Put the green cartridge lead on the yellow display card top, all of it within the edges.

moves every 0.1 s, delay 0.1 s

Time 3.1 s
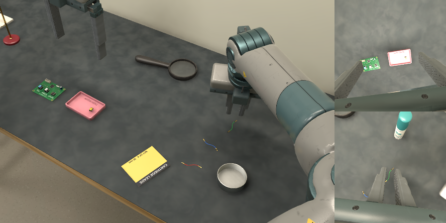C548 R542675412506594533598500481019e552598306 L448647440500600500582500443128e366591419

hold
hold
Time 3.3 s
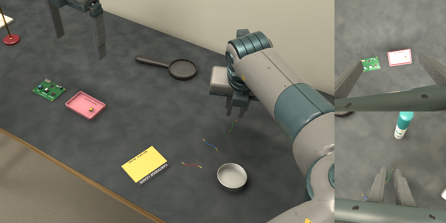C548 R542676412506594533598500481019e552599306 L448647440500600500582500443128e366591419

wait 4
R499498498
hold
hold
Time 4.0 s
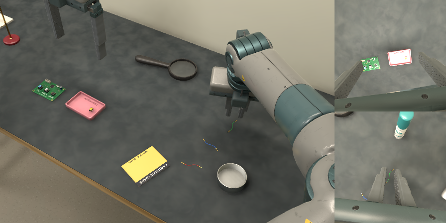C548 R542676412506594533598500481019e552599306 L448647440500600500582500443128e366591419

hold
R500500498
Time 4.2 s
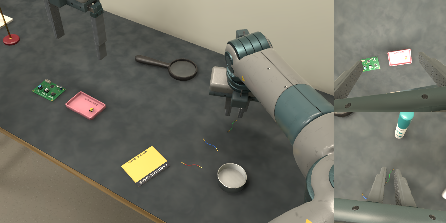C548 R542676412506594533598500481019e552599306 L448647440500600500582500443128e366591419

R501507499
R501514499
R501520499
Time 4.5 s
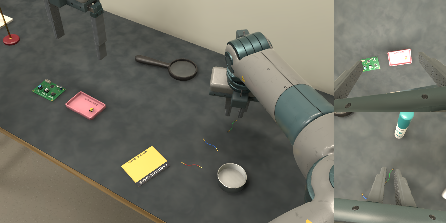C548 R542676412506594533598500481019e552599306 L448647440500600500582500443128e366591419

R500520499
R500517500
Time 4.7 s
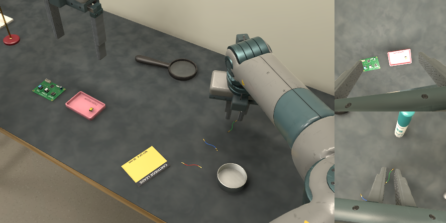C548 R542679412506594533598500481019e552601306 L448647440500600500582500443128e366591419

R500512499
R500508499
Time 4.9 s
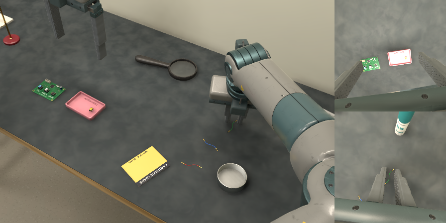C548 R542682412506594533598500481019e552603307 L448647440500600500582500443128e366591419

R500505499
hold
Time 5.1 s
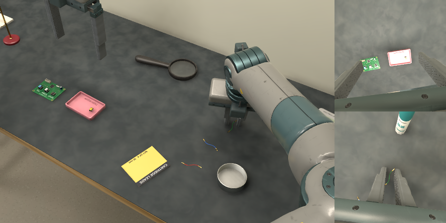C548 R542685412506594533598500481019e552604307 L448647440500600500582500443128e366591419

hold
hold
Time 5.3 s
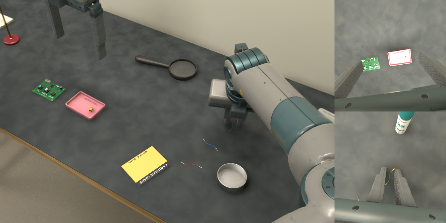C548 R542685412506594533598500481019e552604307 L448647440500600500582500443128e366591419

R500502499500500500482
hold
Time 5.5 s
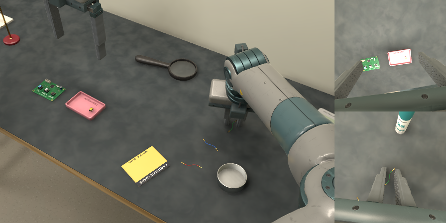C548 R542685412506594533598500481019e552604307 L448647440500600500582500443128e366591419

hold
hold
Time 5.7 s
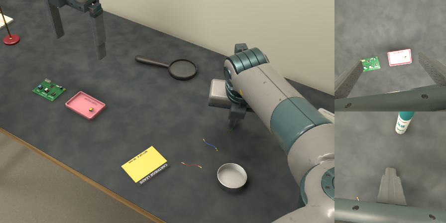C548 R542685412506594533598500481000e552604307 L448647440500600500582500443128e366591419

R500501499
R500497499
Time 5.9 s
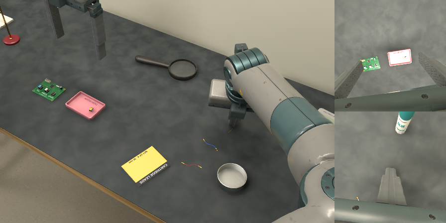C548 R542685412506594533598500481000e552604307 L448647440500600500582500443128e366591419

R500492499
R500485499
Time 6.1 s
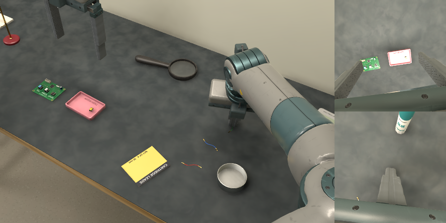C548 R542685412506594533598500481000e552604307 L448647440500600500582500443128e366591419

R500478499
R499476499
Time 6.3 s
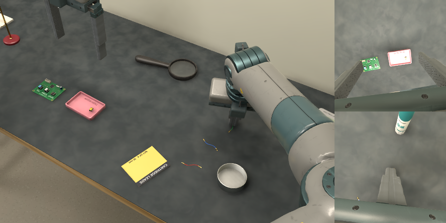C548 R542684412506594533598500481000e552603307 L448647440500600500582500443128e366591419

R499479499
R499485499
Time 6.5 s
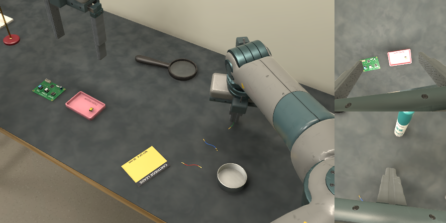C548 R542680412507594533598500481000e552601306 L448647440500600500582500443128e366591419

hold
hold
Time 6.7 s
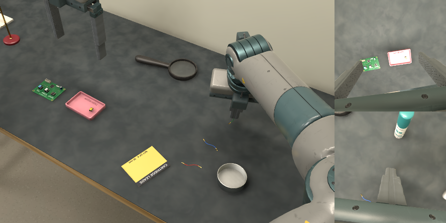C548 R542677412506594533598500481000e552600306 L448647440500600500582500443128e366591419

hold
hold
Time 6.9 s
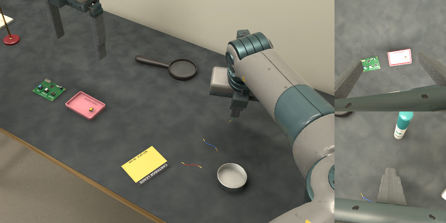C548 R542676412506594533598500481000e552600306 L448647440500600500582500443128e366591419

hold
hold
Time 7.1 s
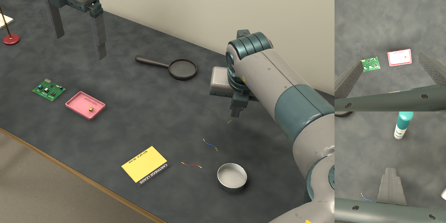C548 R542676412506594533598500481000e552600306 L448647440500600500582500443128e366591419

hold
R490494493
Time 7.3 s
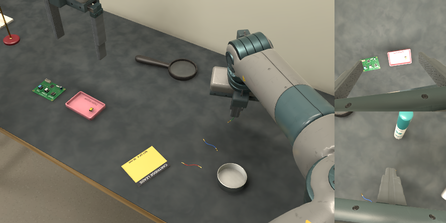C548 R542676412506594533598500481000e552600306 L448647440500600500582500443128e366591419

R478489486
R462484477
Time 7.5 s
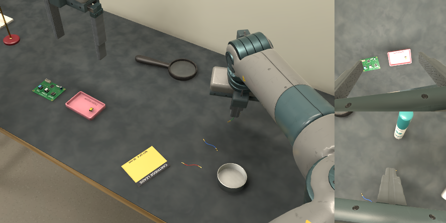C548 R542676412506594533598500481000e552599306 L448647440500600500582500443128e366591419

R451483471499499500500e502480493
R443485467e501480494
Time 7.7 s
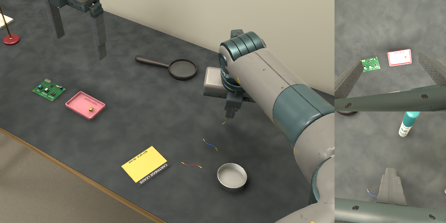C548 R538675410507594533598500481000e553597304 L448647440500600500582500443128e366591419

R440489465
R438494464498499501500
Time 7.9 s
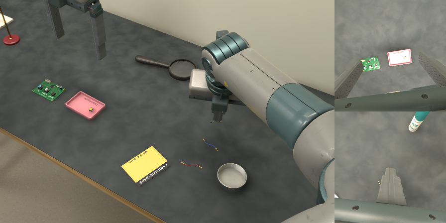C548 R531672406507594533598500481000e553593303 L448647440500600500582500443128e366591419

R438498464
R438503464
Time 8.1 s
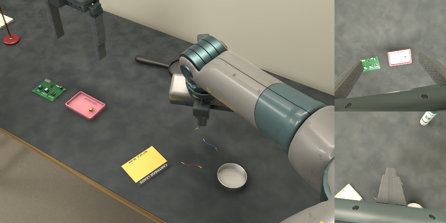C548 R519670399507594533598499482000e553591302 L448647440500600500582500443128e366591419

R439508465498500501500
R443514467
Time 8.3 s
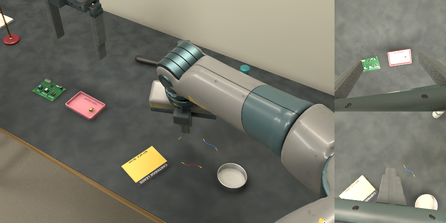C548 R511670395506594532598500482000e553590303 L448647440500600500582500443128e366591419

R450519471498499501500
R463523477e491511515
